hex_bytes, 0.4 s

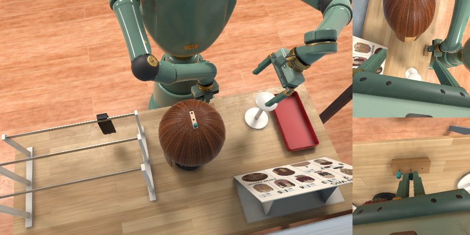R 135 1138 612, 8 98 -19, 93 0 37, 11. L 277 762 472, -48 87 -10, -20 0 98, 110. Base. Camera 1205, 0 90 43, 100 0 0

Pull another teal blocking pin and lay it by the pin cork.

81480284A7EC811807C5C800800800800800800000800800800
